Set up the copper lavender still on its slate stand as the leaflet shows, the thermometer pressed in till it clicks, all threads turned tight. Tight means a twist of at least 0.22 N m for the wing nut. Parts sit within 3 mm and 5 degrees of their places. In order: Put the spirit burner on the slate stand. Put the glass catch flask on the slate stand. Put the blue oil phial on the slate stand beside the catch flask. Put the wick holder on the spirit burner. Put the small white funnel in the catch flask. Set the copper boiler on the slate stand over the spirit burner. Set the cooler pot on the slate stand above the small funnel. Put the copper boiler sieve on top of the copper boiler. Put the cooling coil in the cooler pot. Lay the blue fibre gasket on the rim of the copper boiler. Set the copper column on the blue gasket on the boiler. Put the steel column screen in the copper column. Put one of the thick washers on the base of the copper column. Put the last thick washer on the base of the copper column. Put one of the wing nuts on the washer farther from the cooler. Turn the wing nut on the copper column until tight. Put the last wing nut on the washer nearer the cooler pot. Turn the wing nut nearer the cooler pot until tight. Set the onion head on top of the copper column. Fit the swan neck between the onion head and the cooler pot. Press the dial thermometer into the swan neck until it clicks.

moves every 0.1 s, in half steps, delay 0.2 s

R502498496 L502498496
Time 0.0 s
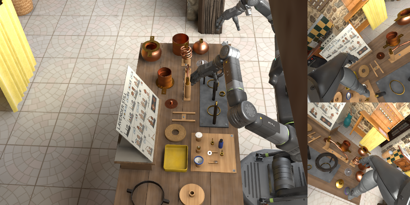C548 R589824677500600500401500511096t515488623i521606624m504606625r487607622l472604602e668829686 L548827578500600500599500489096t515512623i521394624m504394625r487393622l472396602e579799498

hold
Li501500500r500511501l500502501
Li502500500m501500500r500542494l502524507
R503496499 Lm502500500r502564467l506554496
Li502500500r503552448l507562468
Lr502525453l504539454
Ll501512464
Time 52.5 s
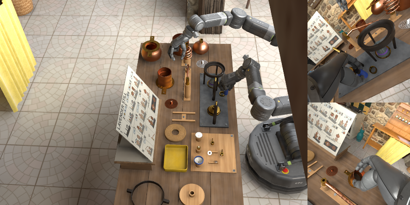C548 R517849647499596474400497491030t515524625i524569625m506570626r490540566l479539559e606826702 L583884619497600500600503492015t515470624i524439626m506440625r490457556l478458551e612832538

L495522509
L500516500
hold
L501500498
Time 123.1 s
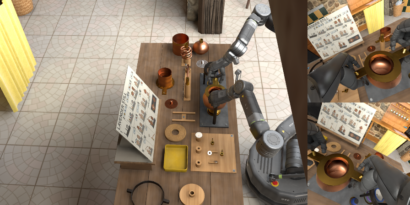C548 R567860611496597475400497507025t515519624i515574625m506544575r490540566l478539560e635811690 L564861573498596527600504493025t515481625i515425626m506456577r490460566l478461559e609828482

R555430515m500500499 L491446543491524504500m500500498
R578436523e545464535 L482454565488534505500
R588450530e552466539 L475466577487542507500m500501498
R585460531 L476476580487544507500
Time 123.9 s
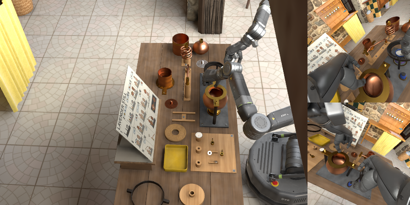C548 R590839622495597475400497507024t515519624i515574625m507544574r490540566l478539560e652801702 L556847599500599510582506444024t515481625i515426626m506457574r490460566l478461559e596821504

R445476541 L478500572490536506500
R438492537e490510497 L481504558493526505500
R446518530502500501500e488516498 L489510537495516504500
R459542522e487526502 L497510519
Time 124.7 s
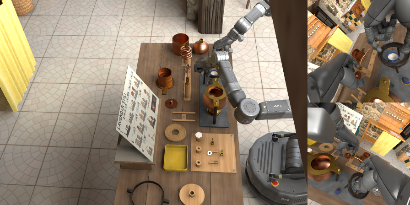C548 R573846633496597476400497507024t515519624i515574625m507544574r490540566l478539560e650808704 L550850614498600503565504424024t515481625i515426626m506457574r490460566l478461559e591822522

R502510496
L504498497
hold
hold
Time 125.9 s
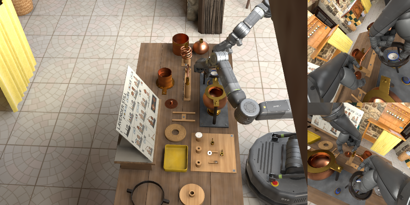C548 R573850632495597476400497507024t515519624i515574625m507544574r490540566l478539560e649810704 L550850614498600503565504424024t515481625i515426626m506457574r490460566l478461559e591822521

Rt500499500i500502500m499500501
Rt500493501i501510501m499501511
Rt500482501i504517502m498513534
Rt500473499i506526499m498543547
Rt500476498i506521498m501557539
Rt500484497i505514497m502544517
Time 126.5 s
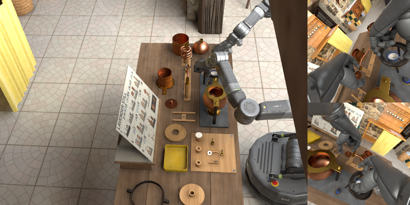C548 R573850632495597476400497507055t515503626i519592627m505555608r490540566l478539560e649810704 L550850614498600503565504424024t515481625i515426626m506457574r490460566l478461559e591822521

Rm502524502
Rm501511499
Rm500507500
hold
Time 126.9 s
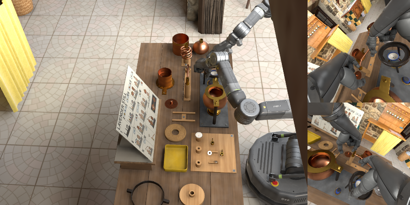C548 R573850632495597476400497507096t515488623i523602625m506603625r490540566l478539560e649810704 L550850614498600503565504424024t515481625i515426626m506457574r490460566l478461559e591822521

hold
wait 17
R501498512t500507502i500501500m500498500
R499500527t500513502i500495500m500493500
R496502550503502504500t500517501i500490500m500488500
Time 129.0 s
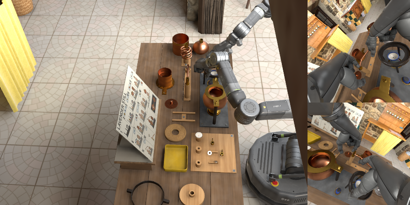C548 R572850633495597476400497507096t515488623i523602626m506606625r490540566l478539560e650810705 L550850614498600503565504424024t515481625i515426626m506457574r490460566l478461559e591822521

R492506571505504507500i500490500m500488500
R489508589508508511500t500510500i500490500m500488500
R487512602510510512500t500511500i500490500m500488500e544514532
R485512605513512514500t500515500i500490500m500488500
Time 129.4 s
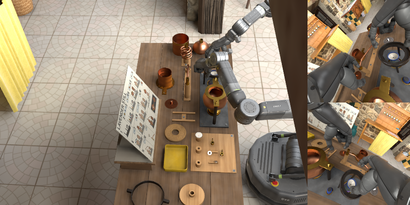C548 R570851647490597479401492510071t515506624i523591626m506592625r490540566l478539560e656813711 L550850614498600503565504424024t515481625i515426626m506457574r490460566l478461559e591822521

R483512606514514516500t500513500i500490500m500488500
R482516603516516517500t500510500i500489500m500488500
R480518602516516517500t500507500i500488500m500488500
R476520601516516517500t500502500i500494500m500495500
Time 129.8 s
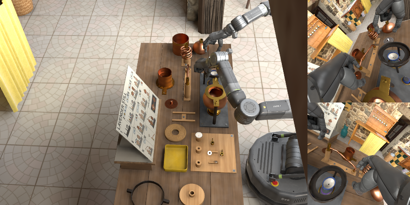C548 R566855670478597490404480518041t515521624i523578626m506577625r490540566l478539560e665817717 L550850614498600503565504424024t515481625i515426626m506457574r490460566l478461559e591822521

R473522599515514519500t500499500e523518512
R469524597515514519500t501506499i500496499m500497499r500500499l500500499
R466524595516514517500t500501500i500498500m500498500r500501500l501500500
R462534593513514514500t500505499i500496499m500497499r500500499
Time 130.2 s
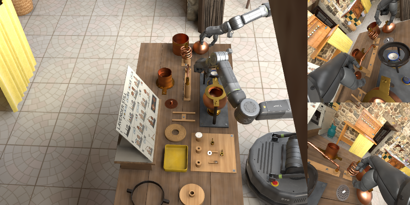C548 R560859692465594503409466525032t515523624i523571626m506571625r490540566l478539559e670821719 L550849614498600503565504424024t515481625i515426626m506457574r490460566l478461559e591821521

R455534589511512513500t500498500i501500500m500500501r500500501
R450538582508508511500t500499500
R448538572507506508500i500501500
R452534556e459514483
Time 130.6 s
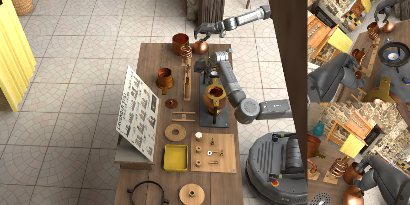C548 R550867712458590513415456529028t515526624i524568625m506569626r490540566l479539559e667828719 L550850614498600503565504424024t515481625i515426626m506457574r490460566l478461559e591821521

R459528539
R469516524
R482508513
hold
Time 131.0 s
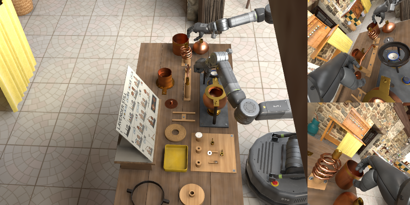C548 R541874722457589515416455530029t515525624i523569625m506569626r490540566l479539560e660830716 L550850614498600503565504424024t515481625i515426626m506457574r490460566l478461559e591822521

R500498500
hold
hold
hold
hold
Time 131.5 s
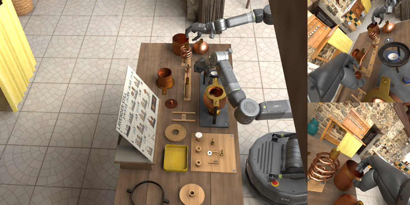C548 R540875723457589515416454530029t515525624i523569625m506569626r490540566l479539560e659831715 L550850614498600503565504424024t515481625i515426626m506457574r490460566l478461559e591822521

hold
R502496496
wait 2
R498506499t500502500i500498500m500496499
R496516500t500504500i500496500m500494499
R490524502
R487526502t500504500i500496500m500495500
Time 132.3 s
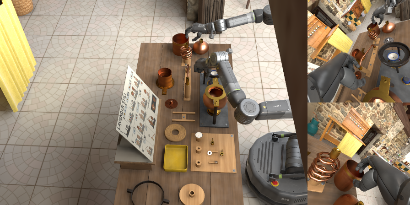C548 R539877723457589515416454530025t515527624i523567625m506566625r490540566l479539560e659832715 L550850614498600503565504424024t515481625i515426626m506457574r490460566l478461559e591822521

R490520502t500503500i500496500m500496500
R496512500t500503500i500496500m500496500
R498502499t500503500i500496500m500495500
Rt500504500i500496500m500496500
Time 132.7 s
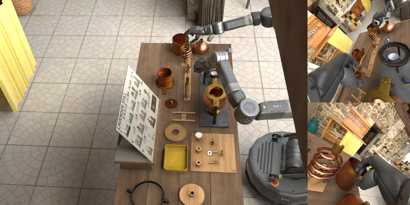C548 R537882724457589515416454530015t515531624i523562625m506561625r490540566l479539560e656834713 L550850614498600503565504424024t515481625i515426626m506457574r490460566l478461559e591822521

Ri500496500m500495500
Rt500504500i500495500m500495500
Rt500504500i500495500m500495500
Ri500495500m500495500
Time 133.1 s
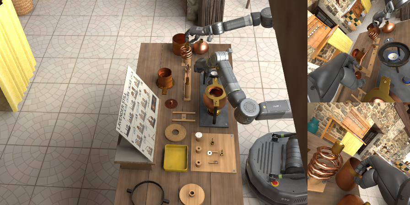C548 R537882724457589515416454530005t515535624i524556625m506554625r490540566l479539560e656835713 L550850614498600503565504424024t515481625i515426626m506457574r490460566l478461559e591822521

Rt500499500i500495500m500500499
Rt500505498i499498499m500497498r500500499
Rt501515495i498494497m499493496r500500497l500500498
Rt502524490i497490494m499489494l500500497
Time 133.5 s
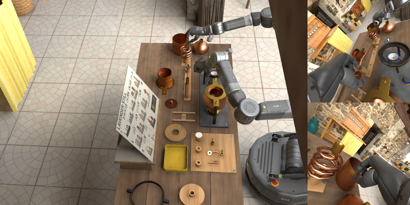C548 R537882724457589515416454530002t515536624i524554626m506553625r490540566l479539560e656835713 L550850614498600503565504424024t515481625i515426626m506457574r490460566l478461559e591822521

Rt503524490i498489495m499488494r500500497
Rr500500497l501500497
Rr500500497
Ri497489495r500500497l501501498
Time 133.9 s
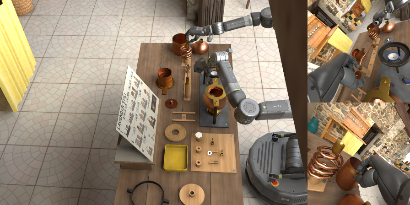C548 R537882724457589515416455530000t516539623i524553625m508552625r490540562l479539556e656835713 L550850614498600503565504424024t515481625i515426626m506457574r490460566l478461559e591822521

Rm497488493r500500497l500500498
hold
Rr500501497l500500498
hold
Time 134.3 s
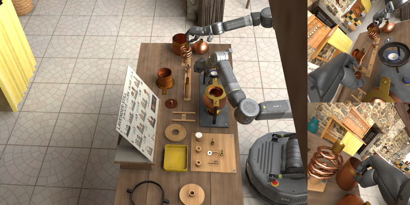C548 R537882724457589515416455530000t515539623i523553625m504552625r491540559l479539554e656835713 L550850614498600503565504424024t515481625i515426626m506457574r490460566l478461559e591822521

hold
R503494499r499501499l500501499
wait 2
R503494499r500501499l500501499
hold
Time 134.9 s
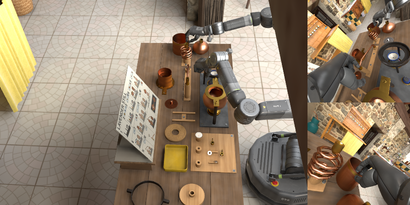C548 R537882724457589515416455530000t514538623i523553625m503552625r490542557l479541552e656835713 L550850614498600503565504424024t515481625i515426626m506457574r490460566l478461559e591822521

hold
R502482496
R502468496
R502442496499498502500
R505416496499496502500e504454502
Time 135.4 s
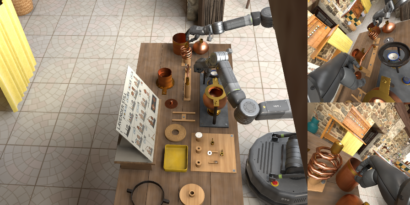C548 R537880724457589515416455530000t514538623i523554625m502552625r490542556l478541551e656833713 L550850614498600503565504424024t515481625i515426626m506457574r490460566l478461559e591822521

R505392494501492503500t502522491i498487495m503487493r500501499l500501500e508442502
R507382495501490503500e511444501
R509382496501486503500e511454501
R510382494501484503500e512458499
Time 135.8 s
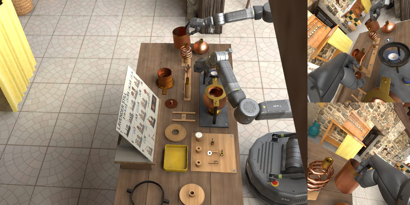C548 R538858724456589512415454525000t515539623i523554625m505553626r490543556l478542551e659823714 L550850614498600503565504424024t515481625i515426626m506457574r490460566l478461559e591822521

R514384491501484503500e510462498
R515384488501482503500e508470497
R519384485501480503500e506472497
R524384481500480504500e502474496
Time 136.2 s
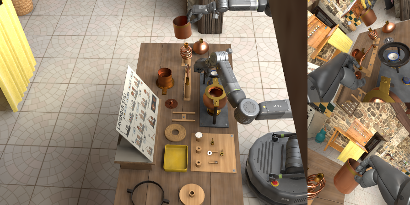C548 R540837722454588508413453516000t514539623i523554625m505553626r490543556l478542551e662815714 L550850614498600503565504424024t515481625i515426626m506457574r490460566l478461559e591822521

R531384476500478504500e506474497
R540396471501478503500e513474498
R551408463501478503500
R561424453500480504500
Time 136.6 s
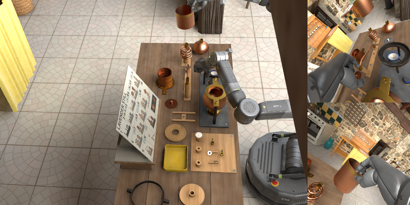C548 R545815718452588500412452502000t514538623i523554625m506553626r490543556l478542551e664809714 L550850614498600503565504424024t515481625i515426626m506457574r490460566l478461559e591822521

R572450445500480504500
R579480440501480503500
R584508435499480502500
R583528433499478502500e571530528
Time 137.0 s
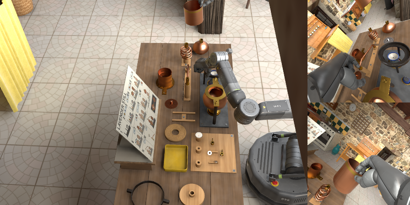C548 R559805707451587494414450489000t514538623i523554625m506553626r490543556l478542551e674808718 L550850614498600503565504424024t515481625i515426626m506457574r490460566l478461559e591822521

R579538426498478504500
R574540424498480504500
R565544419499482502500
R556546414499482502500
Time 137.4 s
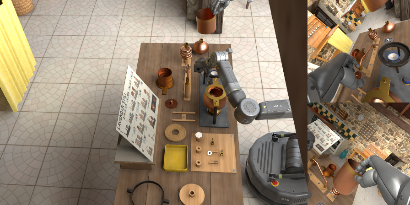C548 R577813691450586486418448475000t514538623i523554625m506553626r490543556l478542551e688815723 L550850614498600503565504424024t515481625i515426626m506457574r490460566l478461559e591822521

R544550408497482501500
R530554405497484501500t504521491i497487494m499486491
R513556403499486502500e489504499
R501556403499488502500e473492495
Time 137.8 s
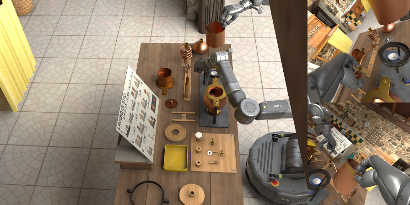C548 R585823675452585480421448467000t514538623i523554625m507553626r490543556l478542551e693820725 L550850614498600503565504424024t515481625i515426626m506457574r490460566l478461559e591822521

R494554409m496488492
R494554418
R496552439
R498542461
